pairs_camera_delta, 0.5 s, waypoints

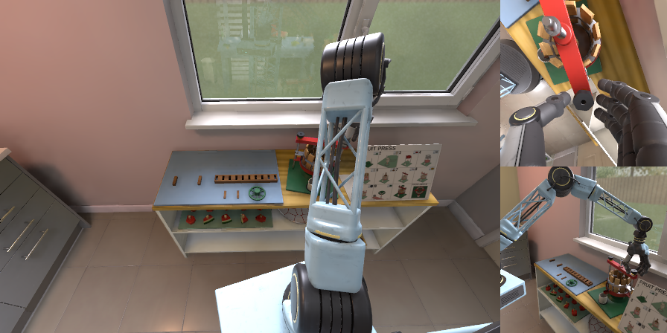R 479 -134 1008, 0 69 72, 53 -61 59, 46, tips 0 -36 176, 30 33 178, 0 33 179, -30 32 178. Camera 918, 0 -69 -72

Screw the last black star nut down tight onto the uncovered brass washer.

position x=+0 y=+0 z=+0 rotation rx=+0.0 ry=-37.2 rz=-37.9 grip=+1 thumb thumb_x=+0 thumb_y=+0 thumb_z=+0 index index_x=+0 index_y=+0 index_z=+0 middle middle_x=+0 middle_y=+0 middle_z=+0 ring ring_x=+0 ring_y=+0 ring_z=+0
